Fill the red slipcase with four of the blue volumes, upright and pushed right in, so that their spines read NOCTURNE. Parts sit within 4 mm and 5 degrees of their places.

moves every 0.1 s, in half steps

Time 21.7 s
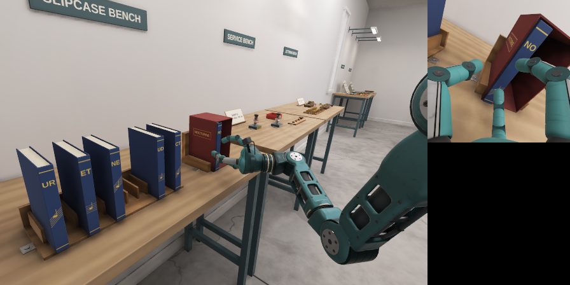C520 R507571427421500561561500579055t500465652i531518652m469518652e575589343

R500498413t500502500i498499500m502499500
R469496412t500502500i498499500m502499500
R450496416t500511497i486492495m513492495
R442498418t500499501i502501501m498501501
R440498422t500505499i494496498m507496498
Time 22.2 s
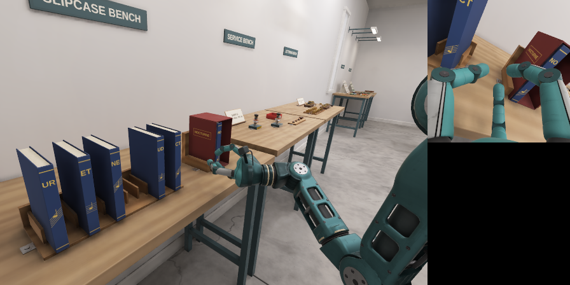C520 R499571404421500562562500579027t500476650i518510649m482511648e577593324

R436498427t500492503i510506504m491505504
R437498438
R446500456
R464500474
R486500489
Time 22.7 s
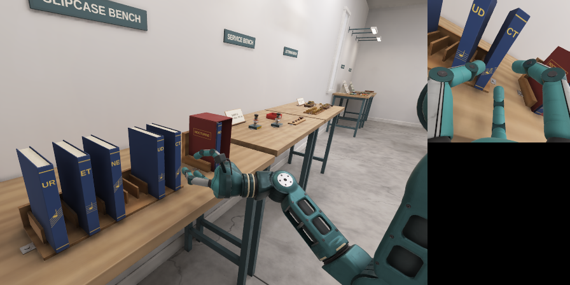C520 R485570390421500562562500579046t500468653i527516653m473515652e578593319

hold
hold
hold
hold
R499500502
R498502504
